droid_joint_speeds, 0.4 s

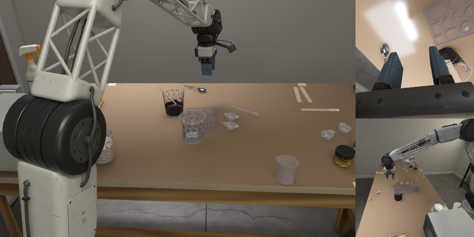R joints -26 15 16 88 -3 61 84, 815 370 161, 2 -5 -100, -84 -55 1, 45. Camera -41 -513 681, 53 67 -52, 77 -64 -5

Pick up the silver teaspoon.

[-0.21, 0.32, -0.01, -0.31, -0.02, 0.04, 0.69, 0.52]
